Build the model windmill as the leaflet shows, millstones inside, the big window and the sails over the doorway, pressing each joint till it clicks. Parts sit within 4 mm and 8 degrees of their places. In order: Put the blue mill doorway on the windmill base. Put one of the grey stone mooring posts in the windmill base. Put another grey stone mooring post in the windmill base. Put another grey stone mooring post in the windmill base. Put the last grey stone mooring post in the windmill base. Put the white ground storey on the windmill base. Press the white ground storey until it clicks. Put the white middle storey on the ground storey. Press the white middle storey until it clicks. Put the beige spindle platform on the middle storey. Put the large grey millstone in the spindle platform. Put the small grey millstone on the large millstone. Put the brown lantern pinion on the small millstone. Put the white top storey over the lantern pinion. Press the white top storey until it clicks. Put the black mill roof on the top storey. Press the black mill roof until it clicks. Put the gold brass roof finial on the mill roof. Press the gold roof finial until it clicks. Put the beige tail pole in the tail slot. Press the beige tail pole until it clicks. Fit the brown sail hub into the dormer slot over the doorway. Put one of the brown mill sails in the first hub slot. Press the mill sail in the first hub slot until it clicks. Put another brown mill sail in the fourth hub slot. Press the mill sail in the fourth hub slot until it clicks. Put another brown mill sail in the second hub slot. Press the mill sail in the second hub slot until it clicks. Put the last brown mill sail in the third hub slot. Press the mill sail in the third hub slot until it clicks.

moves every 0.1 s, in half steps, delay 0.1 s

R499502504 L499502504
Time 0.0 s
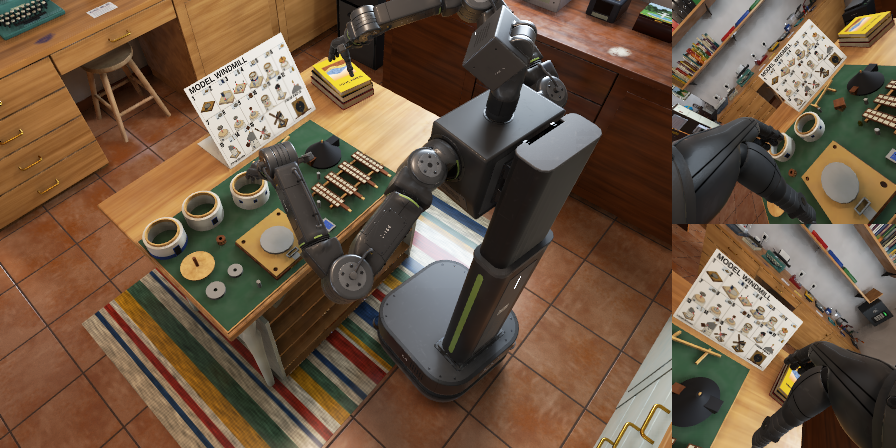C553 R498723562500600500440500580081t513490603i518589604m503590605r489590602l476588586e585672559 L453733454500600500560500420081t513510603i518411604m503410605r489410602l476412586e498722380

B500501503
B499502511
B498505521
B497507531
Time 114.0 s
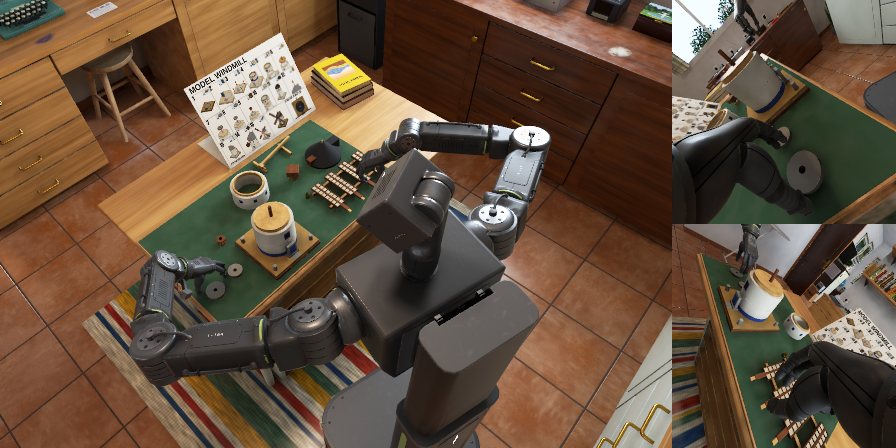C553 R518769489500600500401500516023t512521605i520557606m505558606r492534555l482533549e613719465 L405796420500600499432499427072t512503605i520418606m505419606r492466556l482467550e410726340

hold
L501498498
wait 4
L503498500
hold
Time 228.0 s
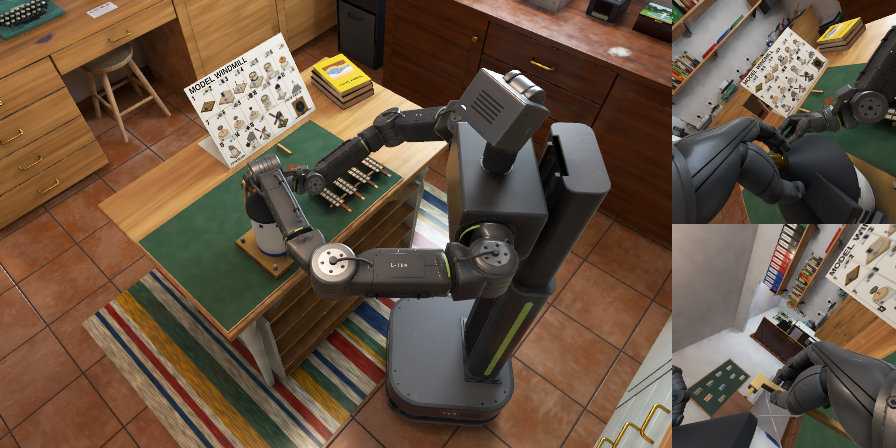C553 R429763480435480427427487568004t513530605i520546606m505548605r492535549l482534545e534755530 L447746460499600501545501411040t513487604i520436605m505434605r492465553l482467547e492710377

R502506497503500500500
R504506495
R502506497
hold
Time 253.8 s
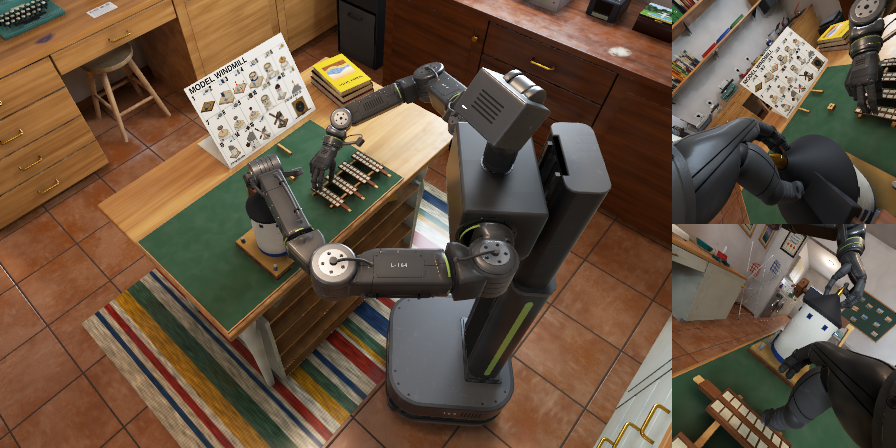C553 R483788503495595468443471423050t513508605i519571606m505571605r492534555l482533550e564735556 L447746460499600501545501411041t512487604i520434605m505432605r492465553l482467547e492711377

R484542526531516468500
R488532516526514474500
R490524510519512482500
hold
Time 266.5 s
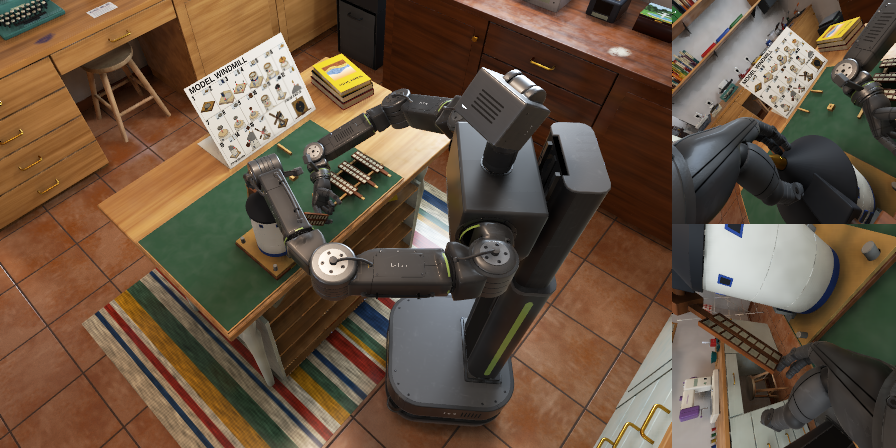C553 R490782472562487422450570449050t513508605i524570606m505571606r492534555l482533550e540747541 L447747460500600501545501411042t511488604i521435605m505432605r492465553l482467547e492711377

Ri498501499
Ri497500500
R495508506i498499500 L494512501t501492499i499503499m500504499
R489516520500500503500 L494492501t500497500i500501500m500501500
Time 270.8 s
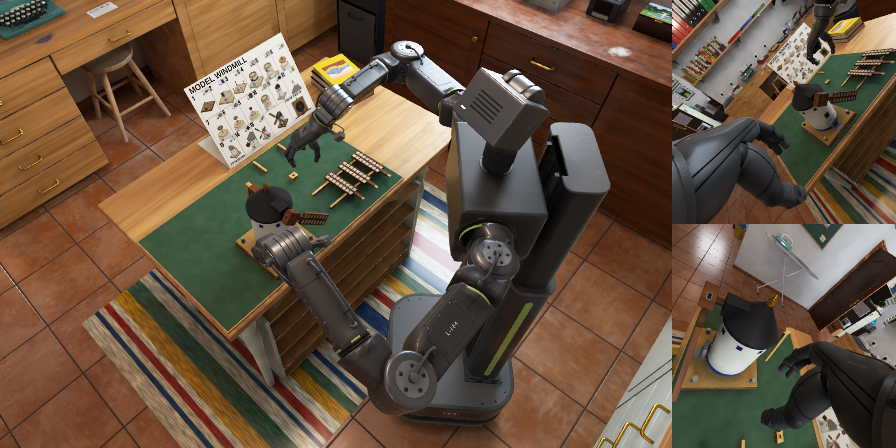C553 R472747489500600500402500482050t513508605i520571605m505571606r492534555l482533550e542714552 L464723390499600501557501418050t512492604i520429605m505429605r492467555l482467550e521704320

L498502503
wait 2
B500502497
B500507489
B499515477
B499523464
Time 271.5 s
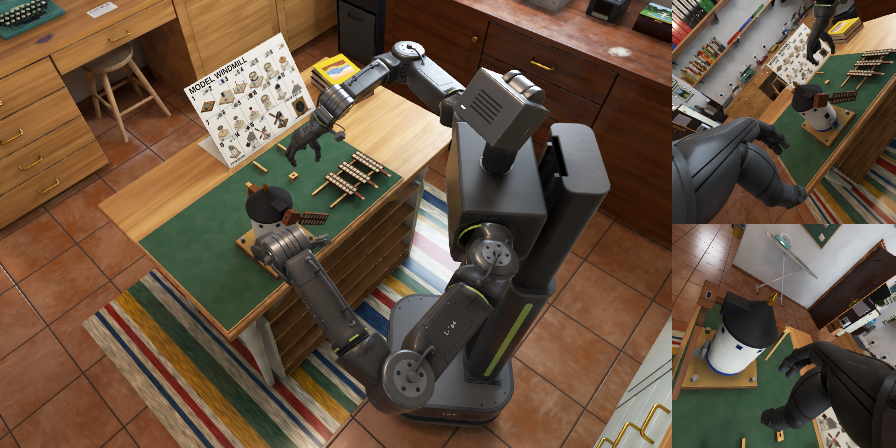C553 R472747489500600500401500483050t513508605i520571605m505571606r492534555l482533550e544714552 L463723391499600501556501417050t512492604i520429605m505429605r492467555l482467550e519704319

B500530453
B500535443
B500540435
L498502506 B500544429
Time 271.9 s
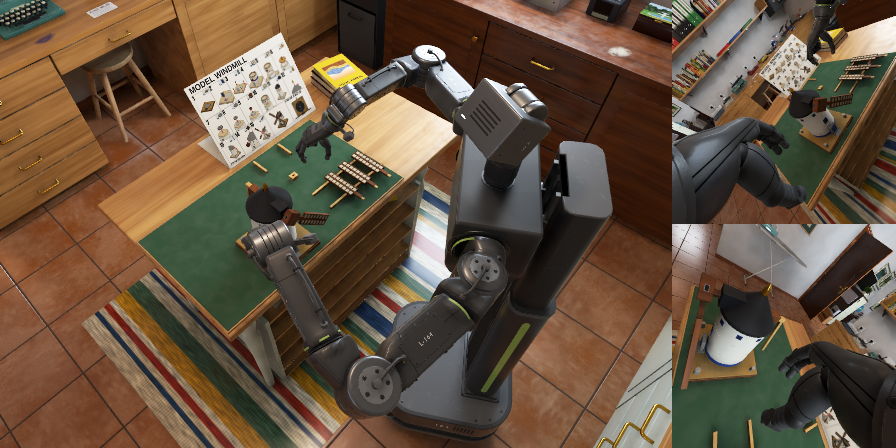C553 R480747492500600500400500497050t513508605i520571605m505571606r492534555l482533550e560714544 L458723396499600501544501410050t512492604i520429605m505429605r492467555l482467550e504705318

B501547426
B501547425
B501547425
B500545428
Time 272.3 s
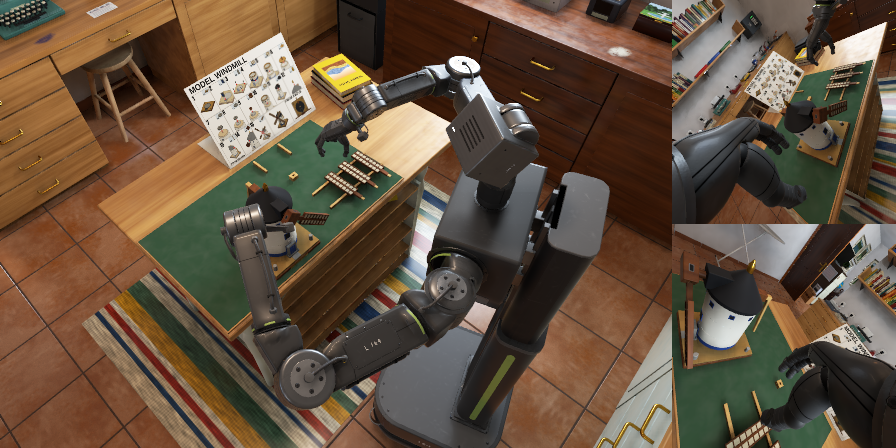C553 R493748497500600500402500519050t513508605i520571605m505571606r492534555l482533550e583714529 L450724408500600500523500403050t512492604i520429605m505429605r492467555l482467550e479705319

B500542433
B499538440
B499532448
B500525459
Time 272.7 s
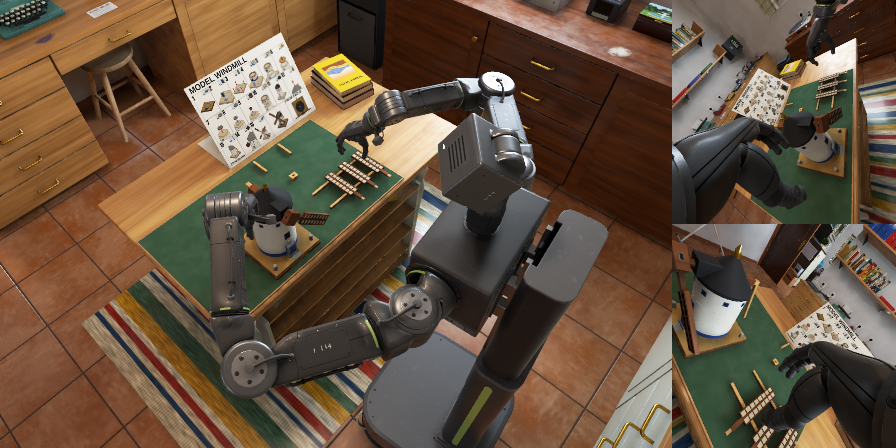C553 R507747496500600500408500539050t513508605i520571605m505571606r492534555l482533550e600714510 L446724417500600501503501400050t512492604i520429605m505429605r492467555l482467550e456705325

B500518471
R504500501 B499511483
hold
hold
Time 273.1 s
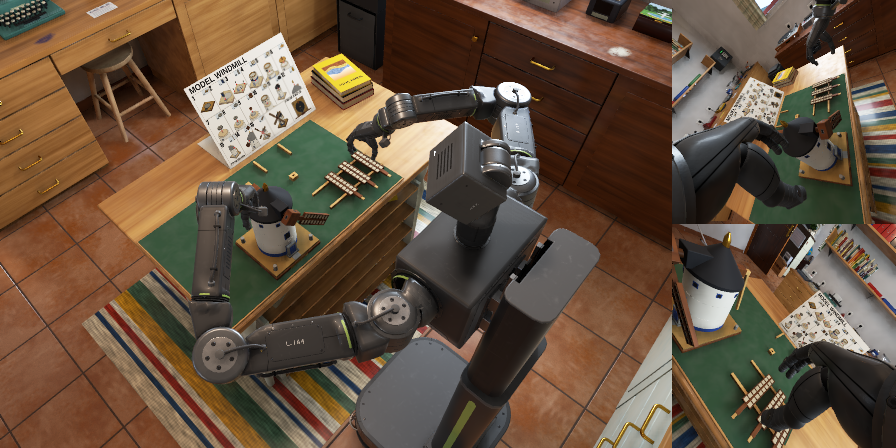C553 R513748495500600500412500547050t513508605i520571605m505571606r492534555l482533550e608714500 L445724423500600501493501400050t512492604i520429605m505429605r492467555l482467550e446705330

hold
hold
hold
hold
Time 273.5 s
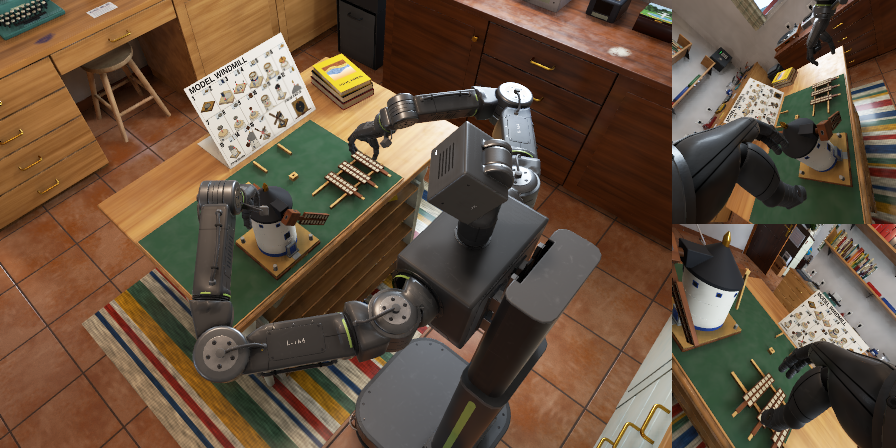C553 R513748495500600500412500547050t513508605i520571605m505571606r492534555l482533550e608714500 L445724423500600501493501400050t512492604i520429605m505429605r492467555l482467550e446705330

hold
hold
R486484492503492505500 L488492496502492501500
R471468482506484512500 L472486493506484502500
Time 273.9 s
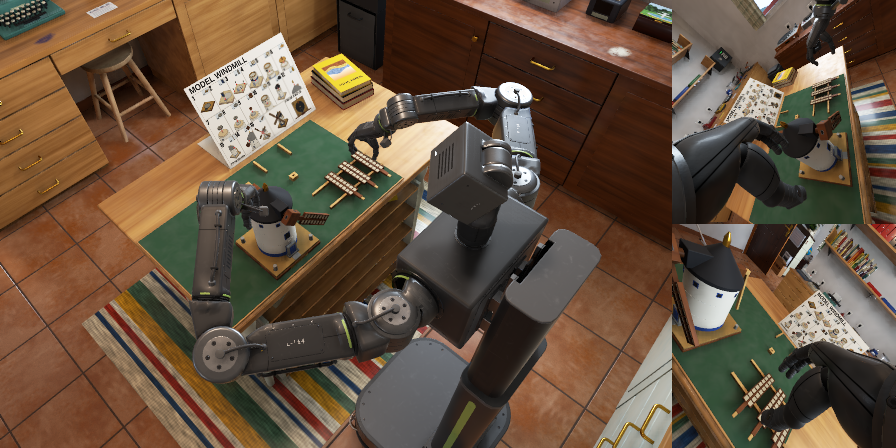C553 R513747495500600500412500547050t513508605i520571605m505571606r492534555l482533550e608714500 L445724423500600501493501400050t512492604i520429605m505429605r492467555l482467550e446705330

R454452471511476519500 L452480487509474502500
R446442465511470524500 L437478483509466502500
R443432459513466528500 L430472482507460501500
R443428459513466528500 L430466485503458500500
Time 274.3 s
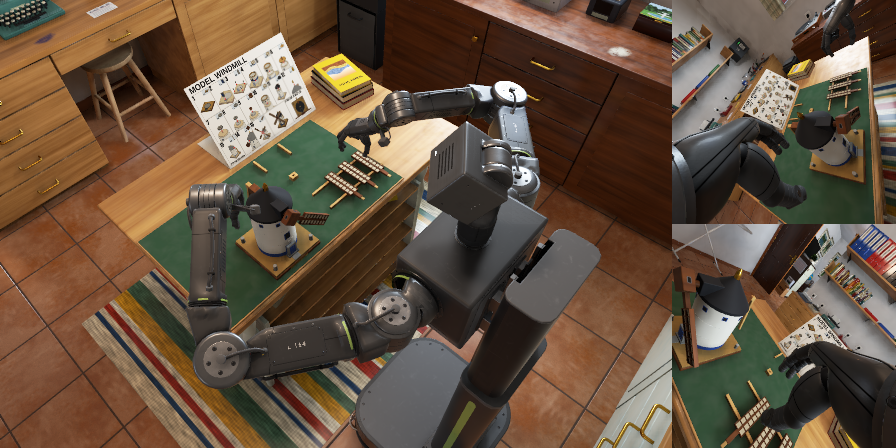C553 R505739491489599505407487534050t513508605i520571605m505571606r492534555l482533550e604713501 L436721421499600505509505401050t512492604i520429605m505429605r492467555l482467550e447704328

R445422456513466531500 L438458489501456498500e500476510
R448420456515468532500 L442452492497456498500e502460514
R452416457514468534500 L449448493494458498500e502452520
R457414458513468536500 L454448494491462498500e503450525
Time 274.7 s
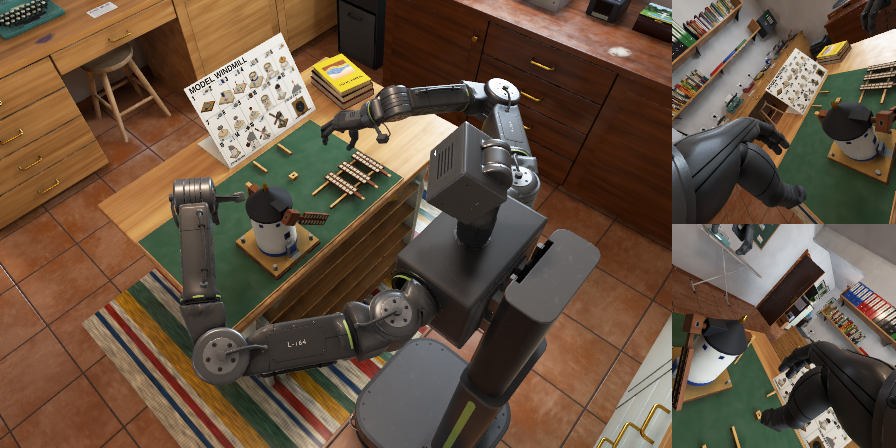C553 R495728485472596509406471515050t513508605i520571605m505571606r492534555l482533550e599711501 L426715420499600505531505405050t512492604i520429605m505429605r492467555l482467550e447701328

R463412460514470537500 L463456496493468499500e502458527
R467412461513472538500 L474468497493476499500e503466522
R472408465514474540500 L487482497496486499500
R476406466513474541500
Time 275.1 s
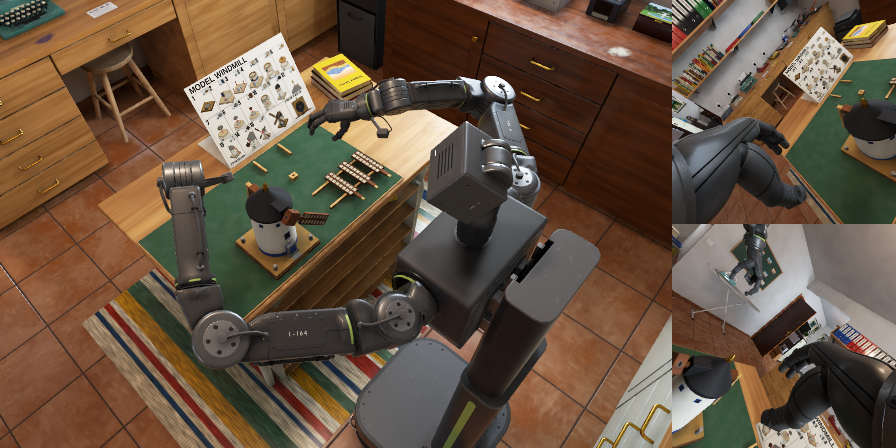C553 R486711477449585510414449493050t513508605i520571605m505571606r492534555l482533550e595709501 L418707419501600500551500414050t512492604i520429605m505429605r492467555l482467550e448694332

R482402468513476541500
R487402472512478543500e488490498 L501498498
R492402478511482544500
R497402482511484544500
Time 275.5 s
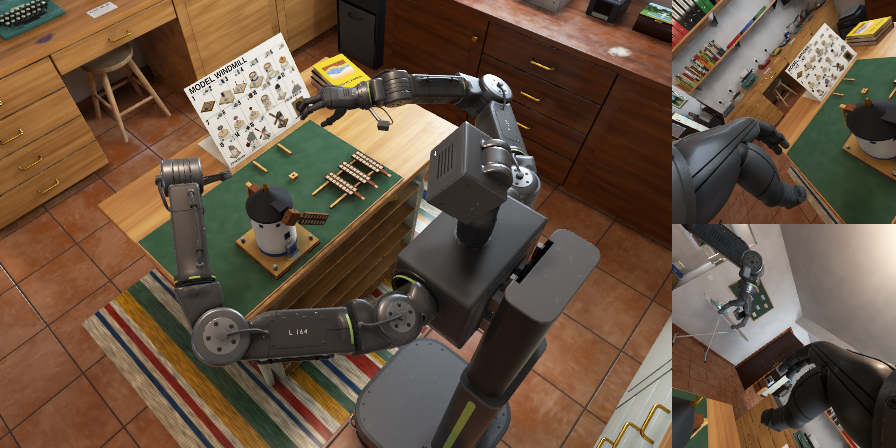C553 R482693472429570508431432477050t513508605i520571605m505571606r492534555l482533550e593708501 L418706419501600500552500415050t512492604i520429605m505429605r492467555l482467550e448692332

R503400487509484546500
R509400492508486547500
R514402498508490547500
R519404505507492549500
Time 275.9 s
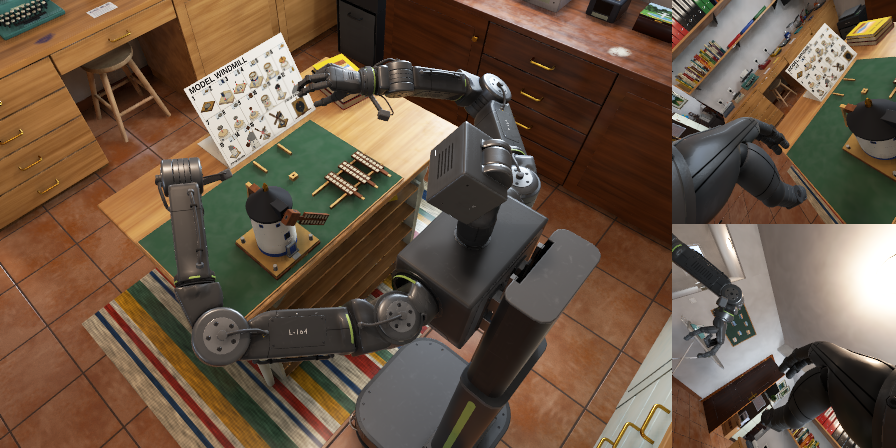C553 R482675470412548505454418467050t513508605i520571605m505571606r492534555l482533550e592707501 L418706419501600500552500414050t512492604i520429605m505429605r492467555l482467550e448692332

R524404512504494549500
R529406518504496549500
R534410527501500550500
R538414533501502550500
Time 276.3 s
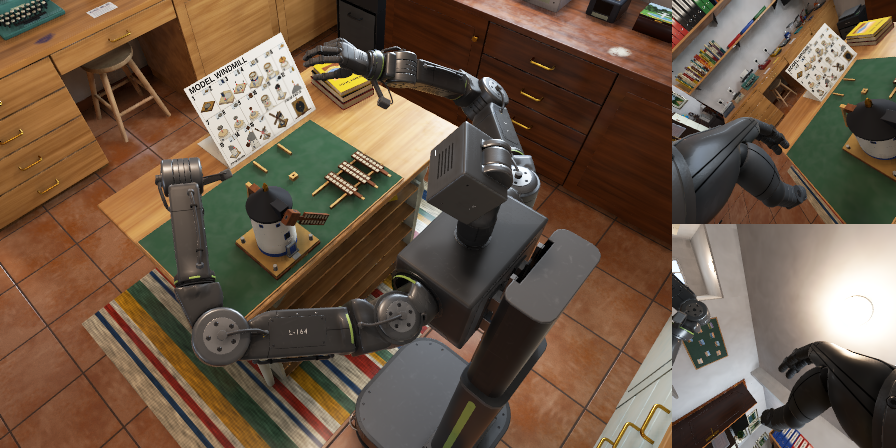C553 R485658471402521503480409463050t513508605i520571605m505571606r492534555l482533550e591710501 L418706419501600500552500414050t512492604i520429605m505429605r492467555l482467550e448692332

R543420542499506550500
R547424547497508549500
R550430556494510549500
R551436564490512548500
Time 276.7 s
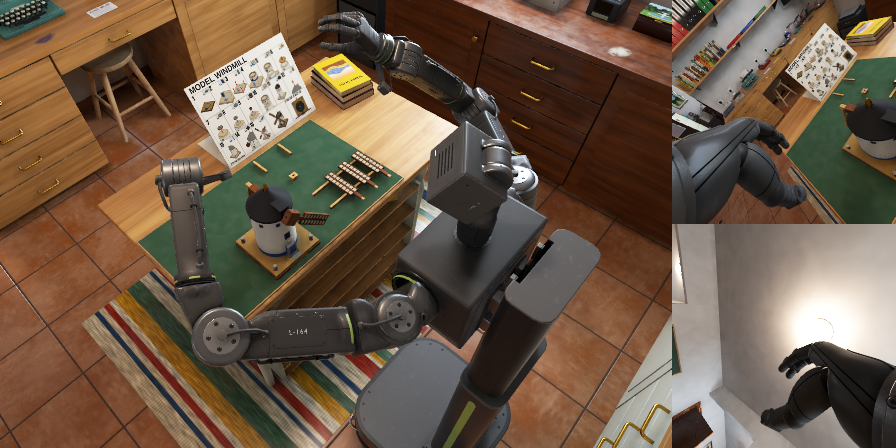C553 R492643478400493505505407463050t513508605i520571605m505571606r492534555l482533550e587718501 L418706419501600500552500414050t512492604i520429605m505429605r492467555l482467550e448692332

R554444571488514547500
R556452578487516546500
R558462582485520544500
R559470586484520543500
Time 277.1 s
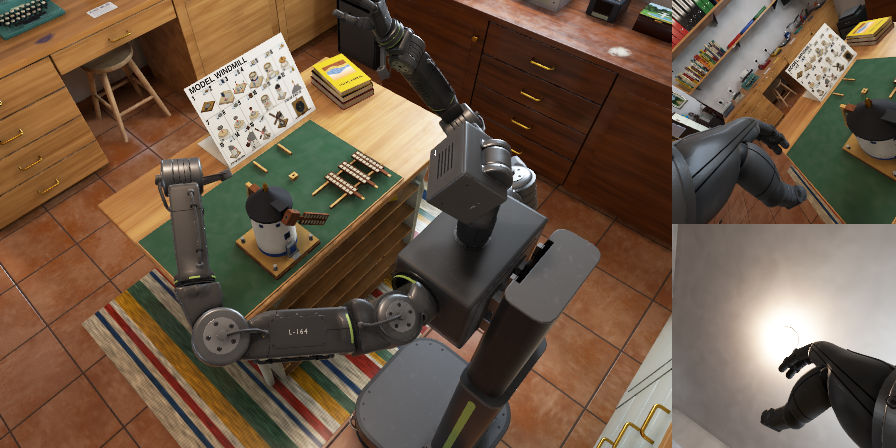C553 R502633490407467514527410467050t513508605i520571605m505571606r492534555l482533550e579728498 L418706419501600500552500414050t512492604i520429605m505429605r492467555l482467550e448692332

R560478591480522541500
R558486595478524541500
R558496597474524538500
R557506599474526536500
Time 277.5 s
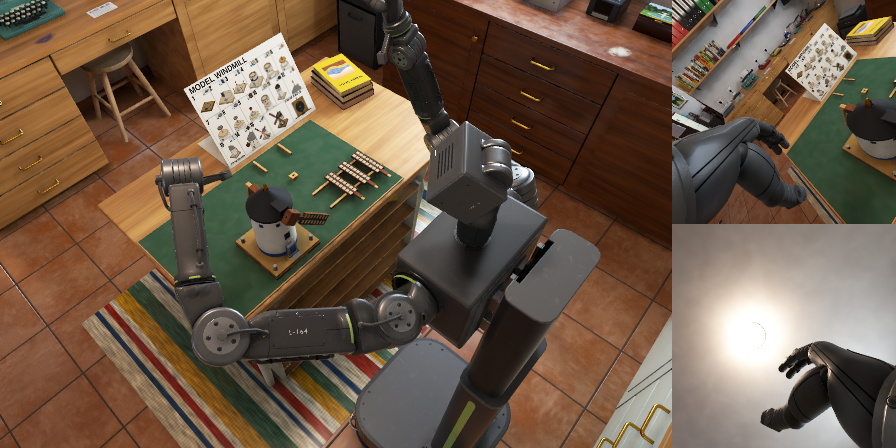C553 R511628504418450527543414471050t513508605i520571605m505571606r492534555l482533550e569736493 L418706419500600500552500414050t512492604i520429605m505429605r492467555l482467550e448692332

R555516601471526533500
R554524602469526532500
R551534602466526529500
R548542600466526527500
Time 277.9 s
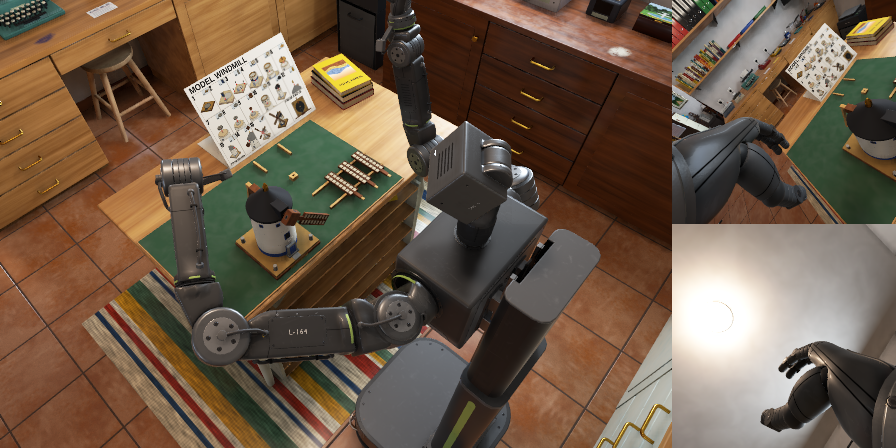C553 R522630524437440549557421478050t513508605i520571605m505571606r492534555l482533550e557742485 L418706419500600500552500414050t512492604i520429605m505429605r492467555l482467550e448692332

R545552597464526525500
R544558596463526524500
R540566594460526522500
R537574591459524519500e445486454
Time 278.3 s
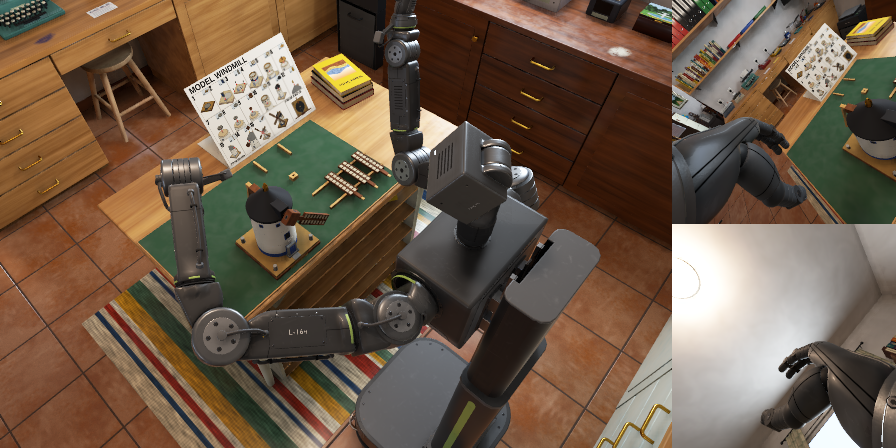C553 R531639541454444569566426483050t513508605i520571605m505571606r492534555l482533550e547743477 L418706419500600500552500414050t512492604i520429605m505429605r492467555l482467550e448692332

R533582587458524518500e454486458
R528588584458522515500e459482462
R524592578456522513500e463480466
R521598573454520512500e468480469
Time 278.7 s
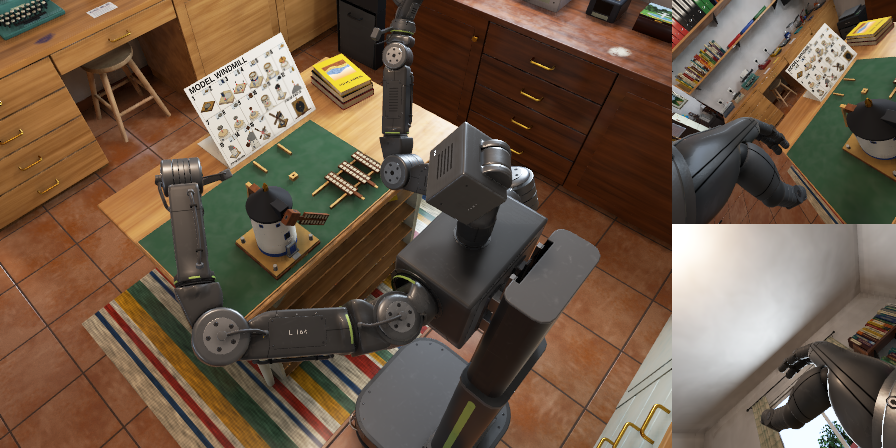C553 R537653557470458585571430491050t513508605i520571605m505571606r492534555l482533550e539741470 L418706419500600500552500414050t512492604i520429605m505429605r492467555l482467550e448692332

R518604568454520509500e473482473
R515608561453518508500e477486477
R512612556453518508500e482488481
R508616550451516507500e487492487
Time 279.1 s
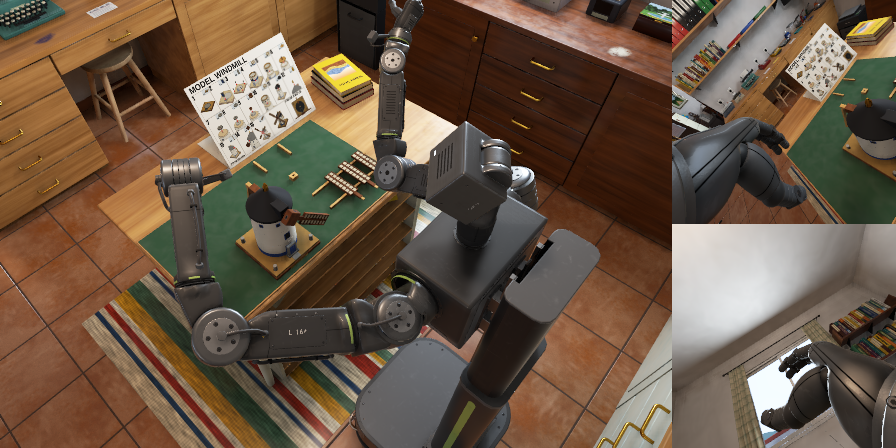C553 R540672569482480596575434500050t513508605i520571605m505571606r492534555l482533550e534738465 L418707419501600500552500414050t512492604i520429605m505429605r492467555l482467550e448692332

R503618544452514505500e492496491
R500620538452512503500e498504496
R496620530452512503500e503508500
R496622525450510501500e508514503
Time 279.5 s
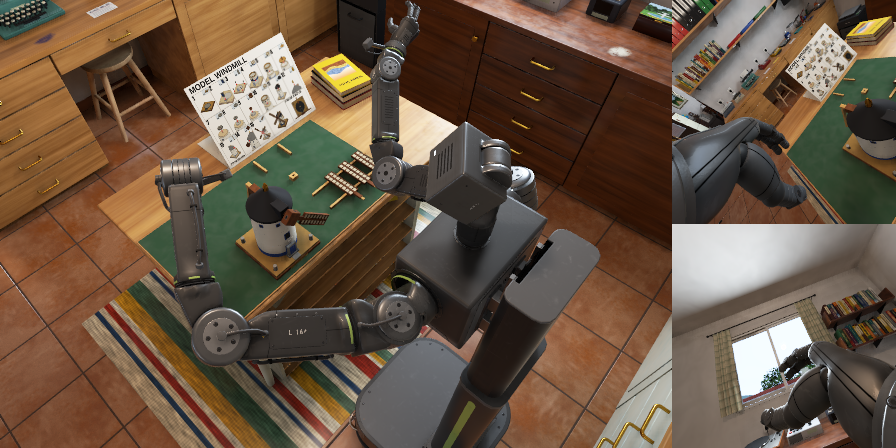C553 R540693576491507599577438512050t513508605i520571605m505571606r492534555l482533550e533738463 L418706419501600500552500414050t512492604i520429605m505429605r492467555l482467550e448692332

R492622517450508501500e512520504
R488622511452508500500e516524505
R485622503450506499500e519528508
R483622496450504499500e521528509
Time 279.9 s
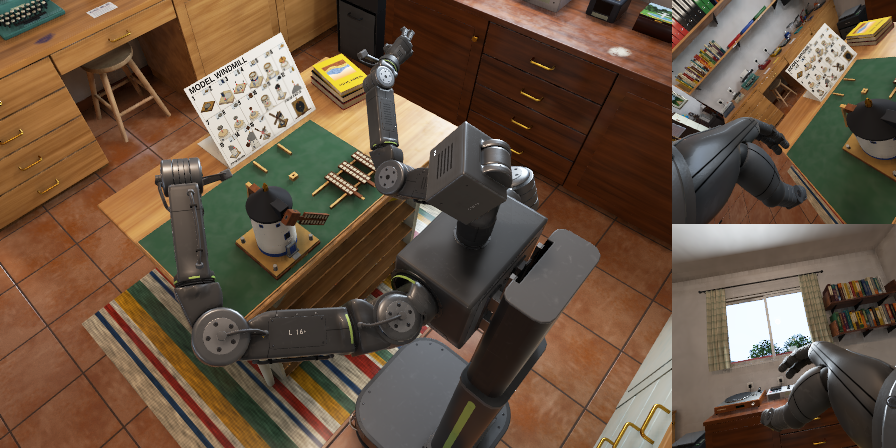C553 R539715579496535594579444524050t513508605i520571605m505571606r492534555l482533550e534742464 L418706419501600500552500414050t512492604i520429605m505429605r492467555l482467550e448692332

R480622489450502499500e522530507
R478620485451502497500e525528510
R475618477451500497500e525528510
R474616472450498496500e527526511
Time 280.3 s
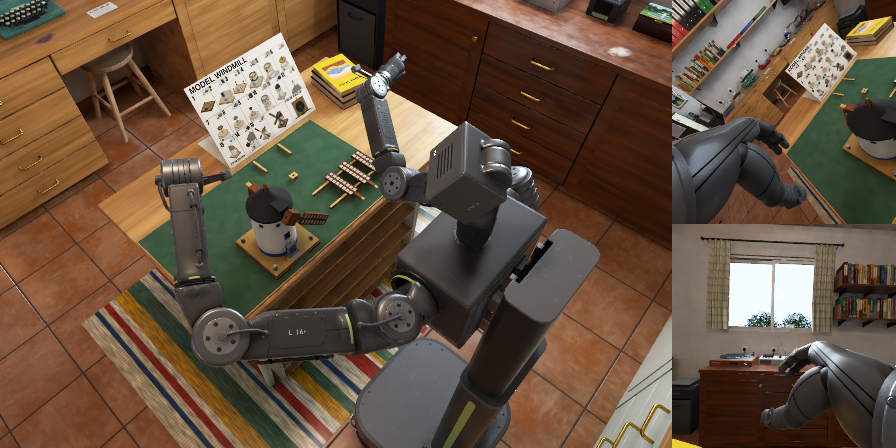C553 R535737577498560580579452538050t513508605i520571605m505571606r492534555l482533550e538747464 L418706419501600500552500414050t512492604i520429605m505429605r492467555l482467550e448692332

R472614465450498496500e527524511
R470612461450496496500e527522514
R469610455451494497500e526520513
R469606449451494497500e524516514
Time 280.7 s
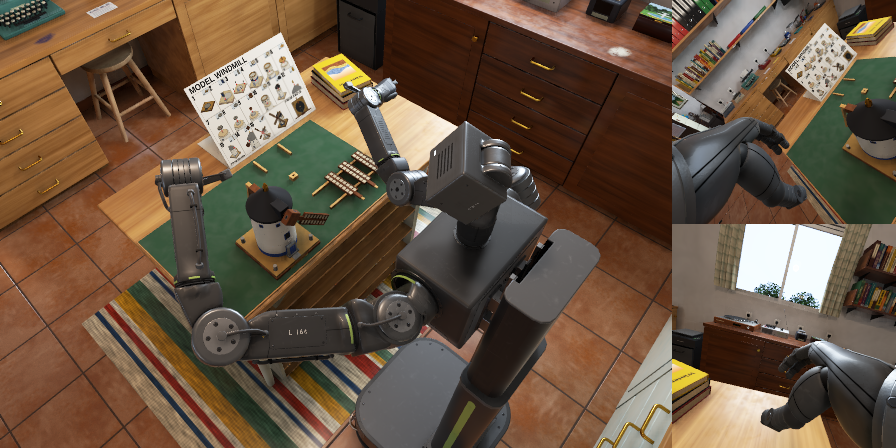C553 R529758571499581559577463552050t513508605i520571605m505571606r492534555l482533550e543752466 L418707419501600500552500414050t512492604i520429605m505429605r492467555l482467550e448692332

R468602444451492497500e517512508
R468592444454492497500e498502499
R477564458466494498500e489494494
R487530477
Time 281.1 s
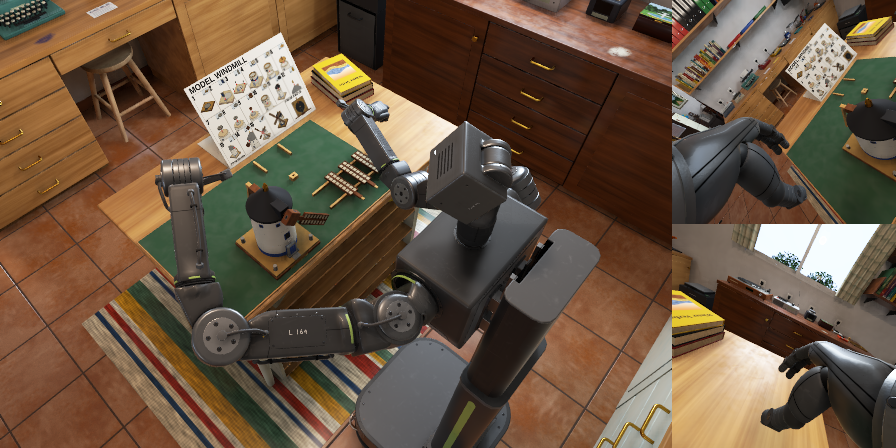C553 R523776561499594535574477563050t513508605i520571605m505571606r492534555l482533550e546755466 L418706419501600500552500414050t512492604i520429605m505429605r492467555l482467550e448692332

R499508492
hold
hold
hold
hold
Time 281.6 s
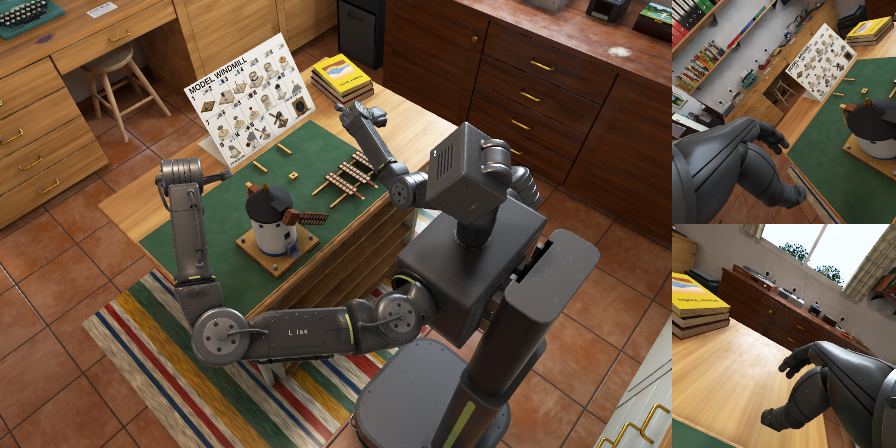C553 R522778559499595530574481565050t513508605i520571605m505571606r492534555l482533550e545755466 L418706419501600500552500414050t512492604i520429605m505429605r492467555l482467550e448692332

hold
R504496498 L504496498
R508494496 L505496497
hold
R505496497
hold
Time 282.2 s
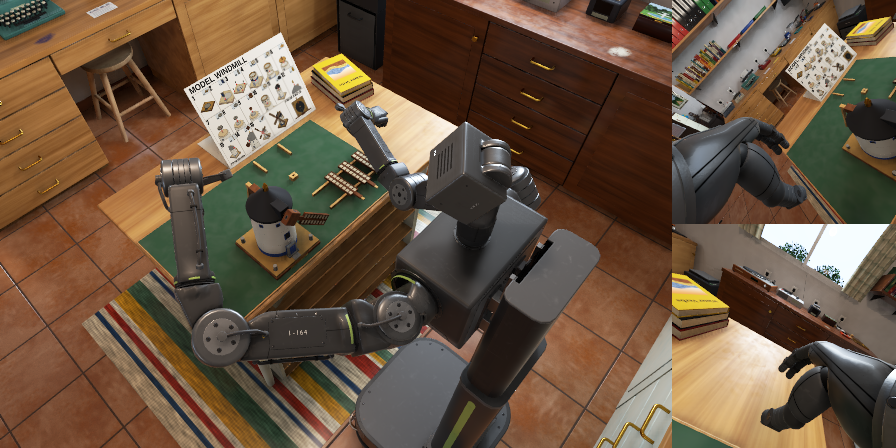C553 R523778558499595530574481565050t513508605i520571605m505571606r492534555l482533550e545755465 L418706419501600500552500414050t512492604i520429605m505429605r492467555l482467550e448692332

hold
hold
R489528476486496499500e480490487
R478556454470494496500e467480477
R472568442464492497500e463478473
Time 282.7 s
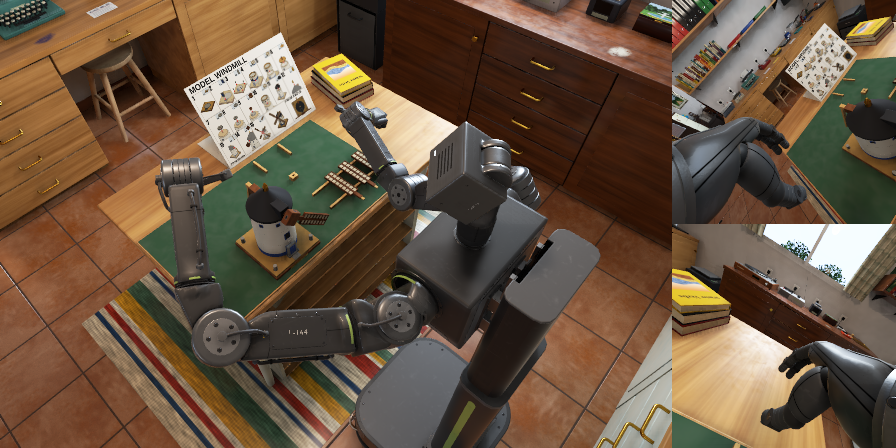C553 R522780556499597526573483566050t513508605i520571605m505571606r492534555l482533550e544755464 L418706419500600500552500414050t512492604i520429605m505429605r492467555l482467550e448692332

R474560443466492498500e469478478
R477550448468492498500e475480483
R482544455473492499500e480482489
R489528468481494498500e487486494
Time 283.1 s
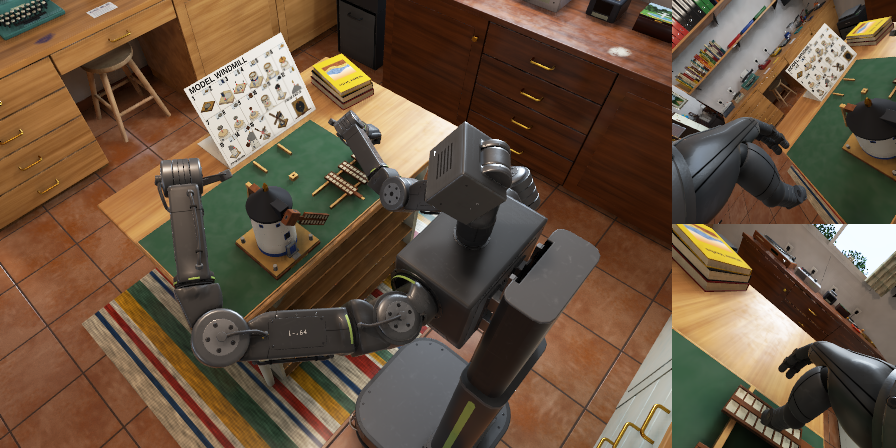C553 R517791546499600506570496572050t513508605i520571605m505571606r492534555l482533550e538752460 L418706418501600500552500414050t512492604i520429605m505429605r492467555l482467550e448692332

R495514483
hold
hold
hold
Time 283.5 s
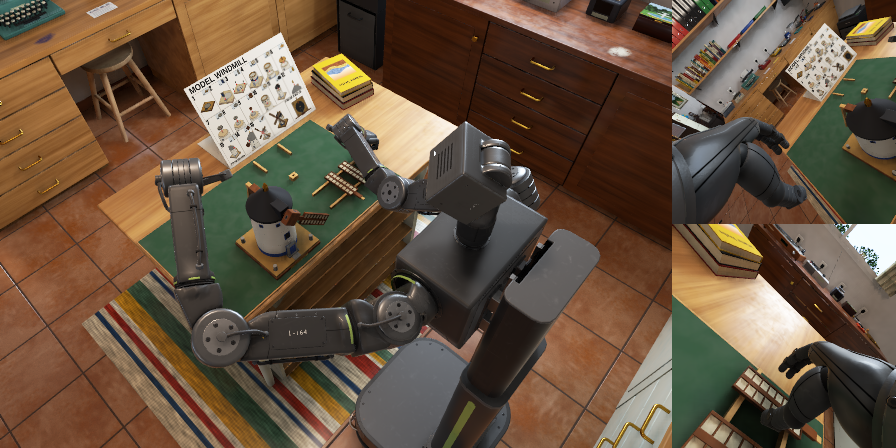C553 R515794543500600500568500573050t513508605i520571605m505571606r492534555l482533550e536750458 L418706418501600500552500414050t512492604i520429605m505429605r492467555l482467550e448692332

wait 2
R503516502
R502532504502502501500t500502500i500497500m500497500e519510521
R502542504t500504500i500495500m500495500e524514524
R505540504i500495500m500495500e525514523
R504528501t500504500i500495500m500495500e516508515
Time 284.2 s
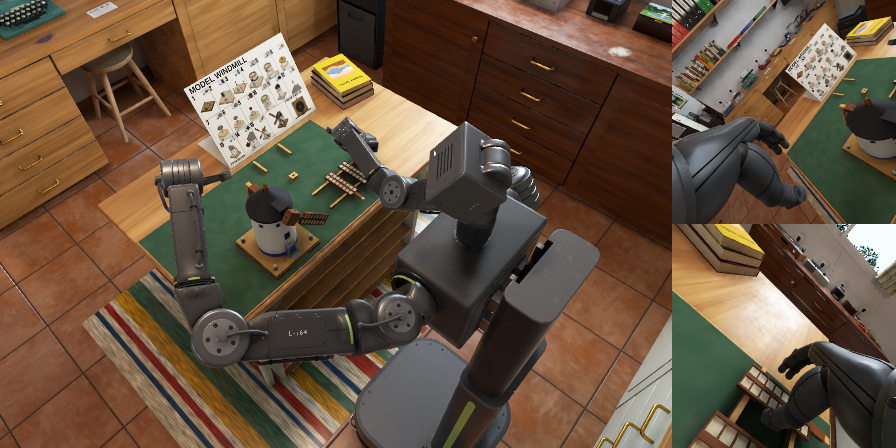C553 R515798544500600501569499573046t513510605i520568605m505569606r492534555l482533550e539752461 L418706418501600500552500414050t512492604i520429605m505429605r492467555l482467550e448692332

Rt500504500i500495500m500495500e508504509
Rt500504500i500495500m500494500
Rt500504500i500495500m500494500
Rt500505500i500495500m500494500
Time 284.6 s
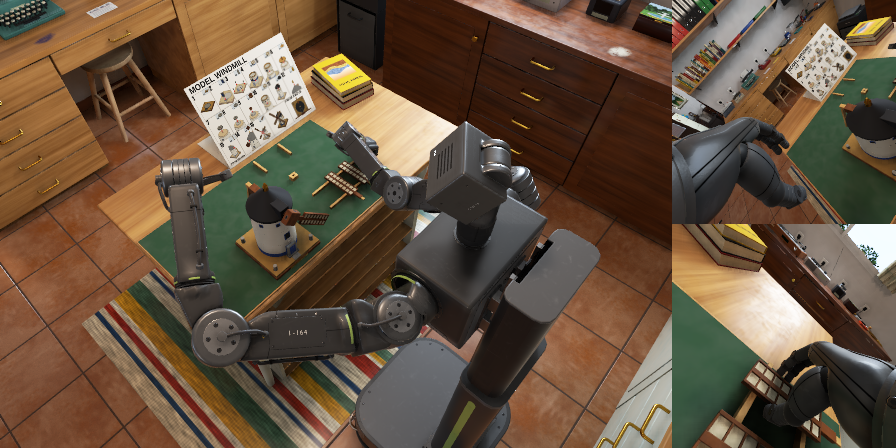C553 R515802544500600501569499573035t513514605i520562605m505562606r492534555l482533550e541753462 L418706418501600500552500414050t512492604i520429605m505429605r492467555l482467550e448692332

Rt500501500i500499500m500499500
Rt500510498i499496499m500496498
Rt501520495i499492498m500492496r500500498l500500498
Rt502526493i498488497m500488495
Rt502524493r500500498
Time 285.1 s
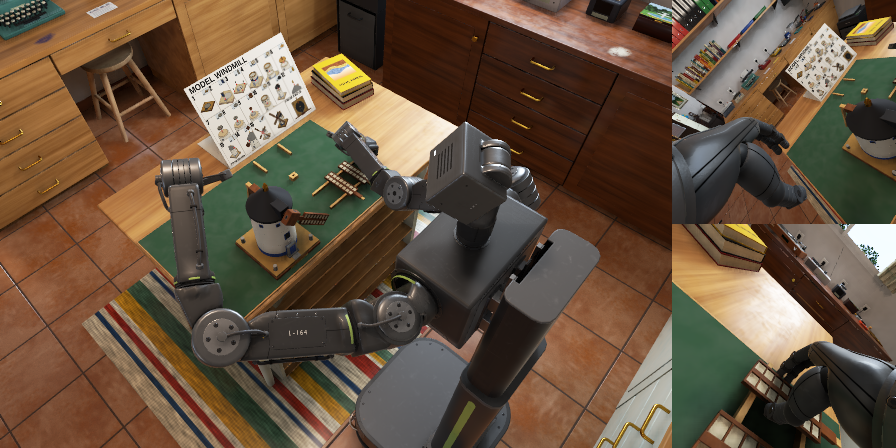C553 R515802544500600501569500573031t513516605i520560605m505560605r492534555l482533549e541753462 L418706419501600500552500414050t512492604i520429605m505429605r492467555l482467550e448692332

Rt502525493i499487497m500487496r500500498l501500498
Rr500500498
Rt502524493r500500498l501500498 L511504509500504503500t500494500i500505500m500505500
L520516523500512503500e501494506
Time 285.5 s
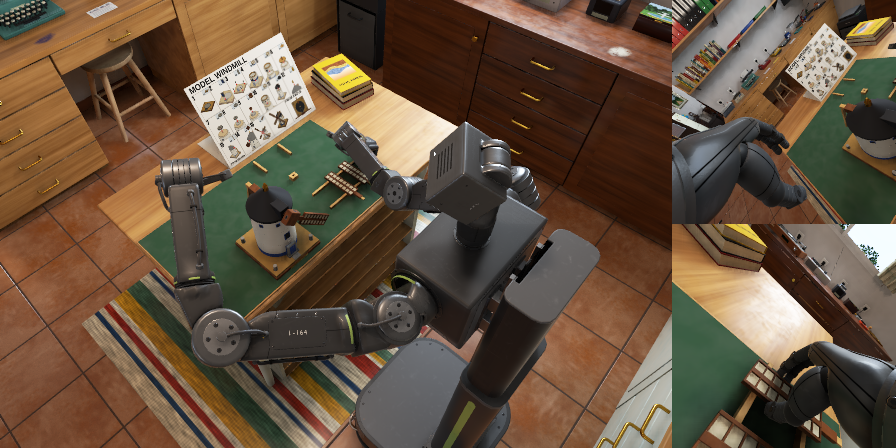C553 R515802544500600501569500573030t513517605i520560605m506560605r492534552l482533547e541753462 L418706419501600500552500414050t512492604i520429605m505429605r492467555l482467550e448692332

Rt502525493r500500498l500500498 L535532546501522506500i500505500m501505500e498494519
L550546568501532506500t500496500e494498533
L562554586501536506500t501481497i499509499m500509498r500499498l500500499
Rr500501498l500501499 L568558595501536506500t500497500i500502500m500503500r500499500l500500501
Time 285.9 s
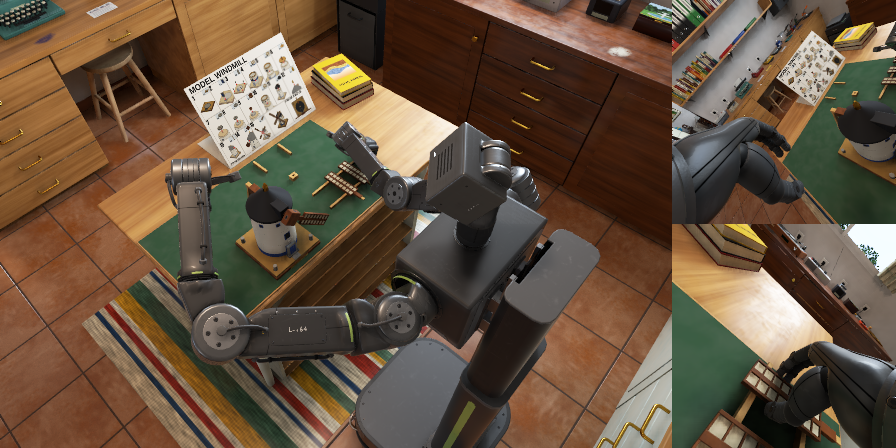C553 R515802544500600501569500573030t513516605i521559605m506560605r492534550l482533545e541753462 L422711425498600500542501409039t513486604i520435605m506434605r492467555l482467550e448692334

L571558597502534504500t500503500i500499500m500500501r500500501l500500501
L572556599500532503500m500497501
L575554598500530500500t500505501
Rt503525493r500501499l500501499 L575556598500528497500
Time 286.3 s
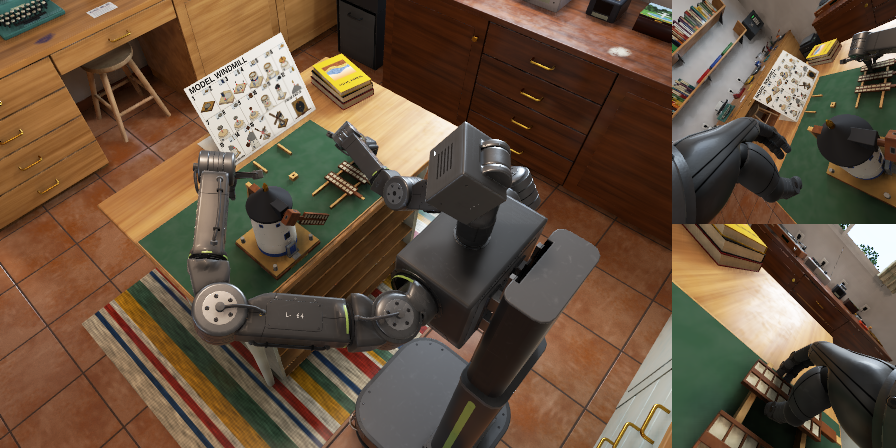C553 R515802544500600501569500573030t513516605i521559605m506560605r492535548l482534544e541753462 L434721441495600500523501403034t513483604i520437605m505437606r492466556l482467550e446694345

L567564586501526496500
L552578567501522493500
L534586540501516493500
L519582521
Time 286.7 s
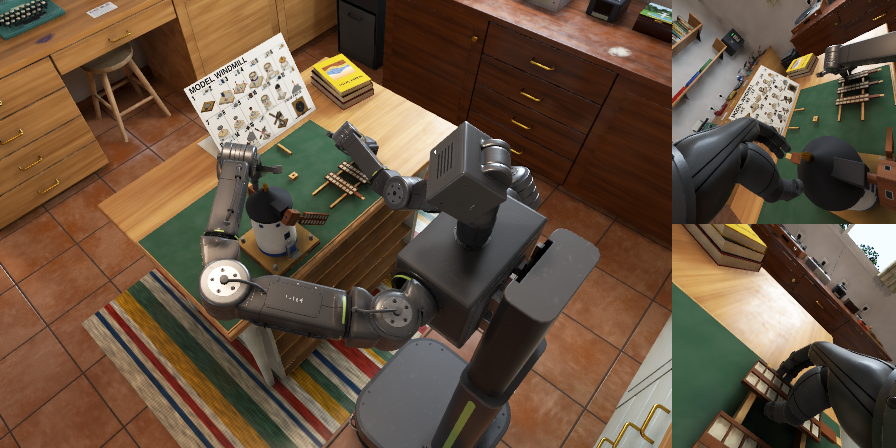C553 R515802544500600501569500573030t513516605i521559605m506559605r492536547l482535543e541753462 L445732457498600500507500400036t513485605i520436605m505436605r492466556l482467550e446698359

L509568507
L504548501501502498500
L502534497
L502526497e499510504
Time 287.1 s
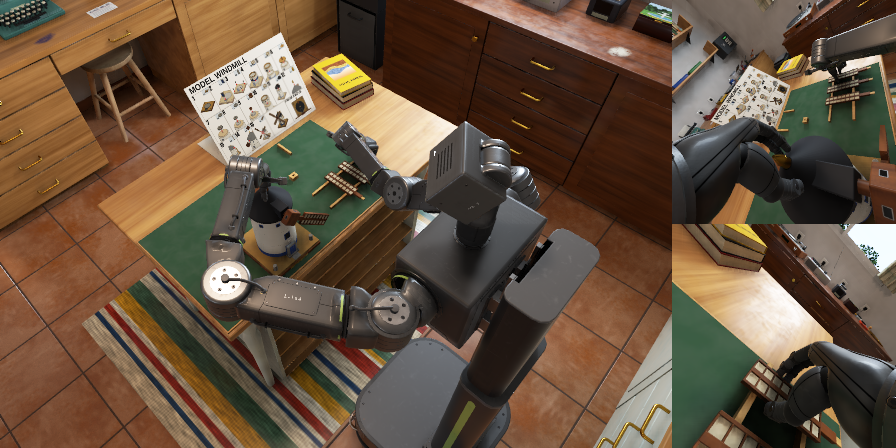C553 R515802544500600501569500573030t514516605i521559605m506559605r492536547l482535543e541753462 L447745459500600500503500400037t513485605i520436605m505436605r492466556l482467550e445704361

L502526497e500504503
Li500501500m500504500e501502506
hold
Lt501492499i500503500m500503500r500500499l500500499
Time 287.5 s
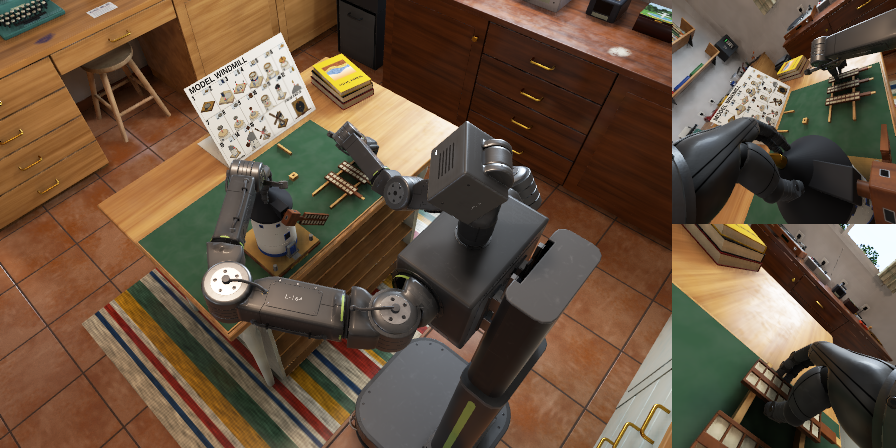C553 R516802544500600501569500573030t514516605i521559605m506559605r492536547l482535543e541753462 L448746460500600502503502400041t512487605i520435605m505432605r492466556l482467550e445705361

Lt501489499i500504500m500504500r500500498
Ll501500498
Lr500500498
R500500500
Ll500500499
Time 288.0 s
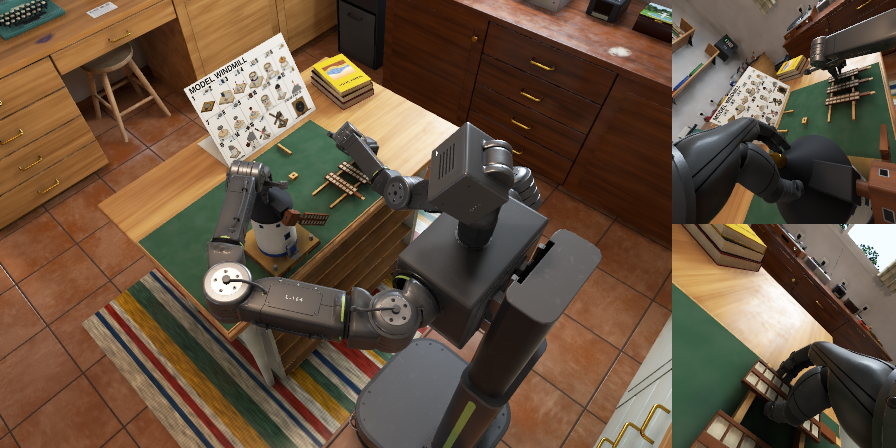C553 R516802544500600501569500573030t514516605i521559605m506559605r492536547l482535543e541753462 L448746460500600502503502400041t512486605i520434605m505431605r492466553l483467548e445705361

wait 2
R500470500e487488494
R499444502501500498500e477478487
R492424507514498496500e477484484
R484420513527496491500e487494487
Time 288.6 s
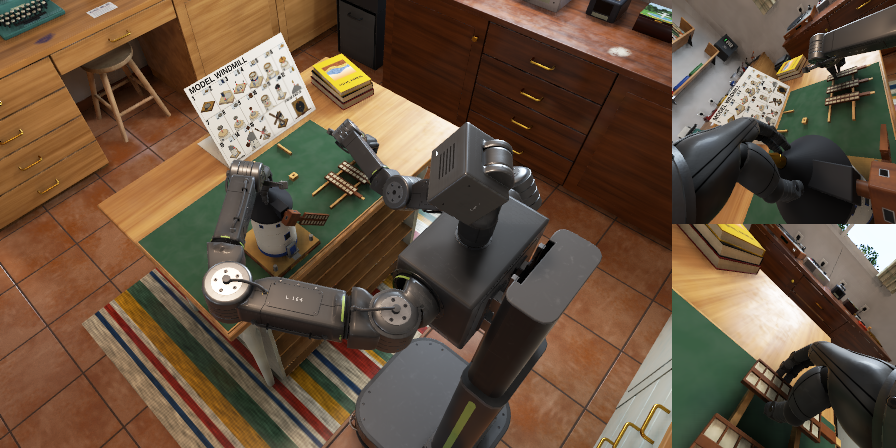C553 R516798544500600501569500573030t514516605i521559605m506559605r492536547l482535543e539752461 L448746460500600502503502400041t512486605i520434605m505431605r492466553l482467548e445705361

R475416518539494490500e496504492
R468412521544494489500e502506497
R465408518546494491500e506508502
R463404517547492492500e508508506
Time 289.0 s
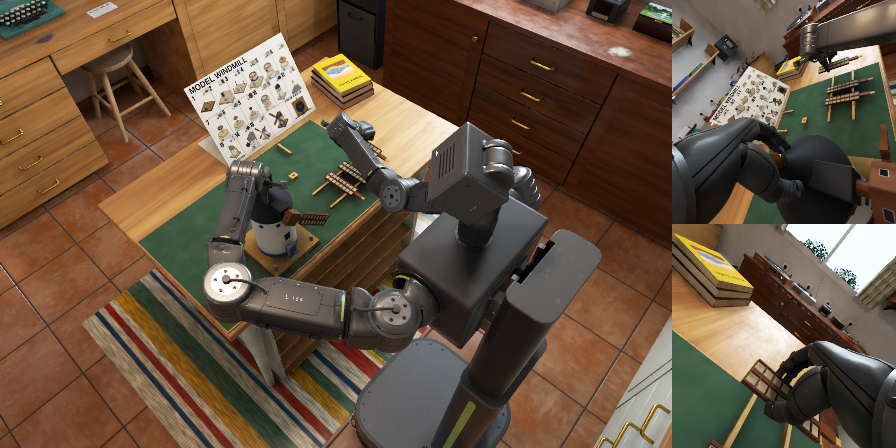C553 R512783548505598520566482573030t514516605i521559605m506559605r492536547l482535543e537752459 L448746459500600502503502400041t512486605i520434605m505431605r492466553l482467548e445705361

R460402512547490492500e509506507
R458400508549488493500e510504510
R455398502549488493500e510502513
R453398498548486495500e510498516
